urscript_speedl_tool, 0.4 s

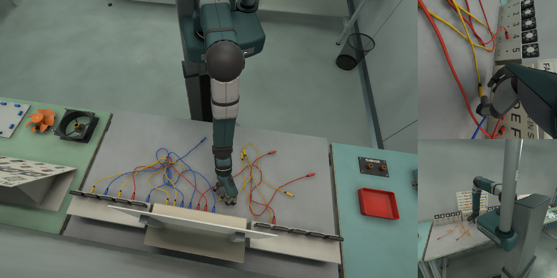R 36 924 176, -43 83 -35, 68 3 -74, 15, tips 17 26 106, 17 68 108, 6 43 75. Base. Camera 943, -1 90 44, 100 1 0

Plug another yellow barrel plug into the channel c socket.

speedl(in_tool([0.021, 0.013, 0.039, 0.00, 0.00, 0.00]), a=5)
rq_move(214)
set_thumb([0.000, 0.000, 0.000])
set_index([0.000, 0.000, 0.000])
set_middle([0.000, 0.000, 0.000])
set_base([0.000, 0.000, 0.000])
